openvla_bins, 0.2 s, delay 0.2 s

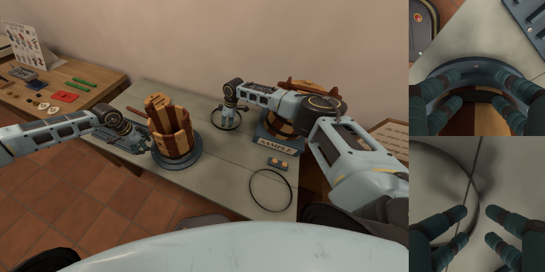R 119 -70 740, -1 57 82, -12 81 -57, 19, tips 19 -18 131, 19 17 130, -19 17 130, -19 -18 130. L -270 44 627, 19 50 84, -36 -76 53, 36, tips 19 26 131, 19 -26 131, -19 -25 131, -19 26 131. Base. Head -9 55. Camera 631, 0 -57 -82

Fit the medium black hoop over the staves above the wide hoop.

129 134 135 128 128 128 49 128 128 128 128 128 128 128 128 128 128 128 128 128 128 128 128 128 128 81 128 128 128 128 128 128 128 128 128 128 128 128 128 128 128 128 128
